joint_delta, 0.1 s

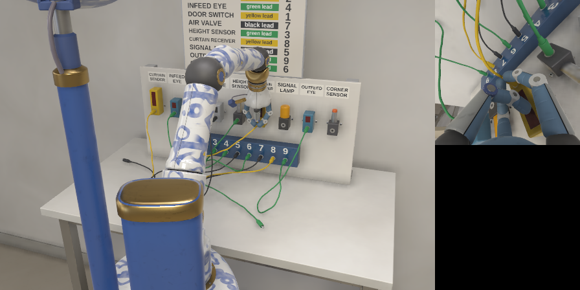R joints 15 31 -13 71 13 63 -22, 616 -220 221, 29 -4 -96, 94 -14 30, 16, tips 0 27 100, 9 -5 140, -6 -10 138. Torso joints 510. Base. Camera -794 -107 781, 91 2 -41, 1 -100 -2

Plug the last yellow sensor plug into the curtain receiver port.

R500499500503501493500485t500500500i485507495m513507494 B500500500
